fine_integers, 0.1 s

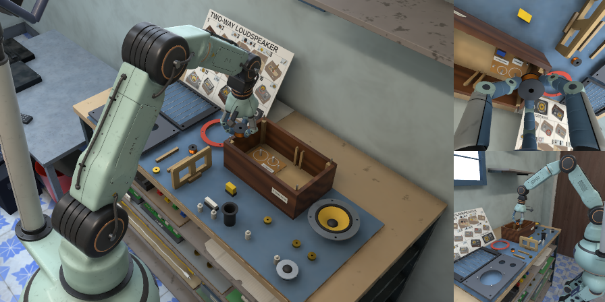R 526 102 178, 9 7 -99, 5 100 8, 31, tips 0 -22 146, 23 12 146, -20 11 145. Base. Camera -233 -644 1115, 49 52 -70, 73 -68 0
52590,10160,17804,893,30511,1166,3146,0,-2228,14566,2282,1240,14581,-1987,1143,14535,0,0,0

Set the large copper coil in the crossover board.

57525,9174,17345,1151,30344,938,1680,0,-551,13776,-57,-199,13288,94,221,13438,1,3,-1
